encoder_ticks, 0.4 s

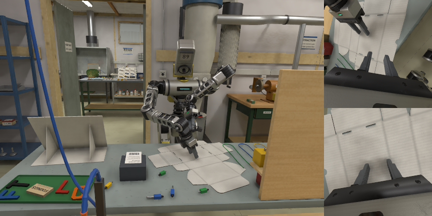R joints 65 16 -65 58 84 -82 -71, 540 -51 20, -11 41 -91, 97 25 0, 50. L joints 120 3 -123 127 58 -61 57, 367 -17 108, 56 -14 -82, -82 -22 -53, 35. Torso joints 395. Base. Camera 1518 -404 550, -96 16 -25, 16 99 2
2789,2236,1310,2703,3006,1113,1245,50,3412,2080,644,3499,2713,1350,2693,35,395,0,0,2048

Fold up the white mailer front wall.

2765,2279,1291,2783,3011,1134,1279,50,3410,2079,643,3497,2711,1350,2694,35,396,0,0,2048
